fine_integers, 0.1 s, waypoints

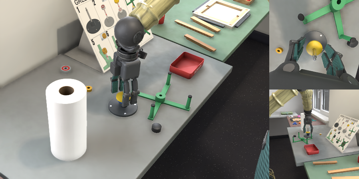R 651 -21 57, 0 0 -100, -81 58 0, 65. Camera 299 802 779, 28 -74 -62, -90 -42 9
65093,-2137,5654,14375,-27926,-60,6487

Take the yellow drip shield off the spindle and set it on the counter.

65088,-2135,5655,14219,-28014,28,4336
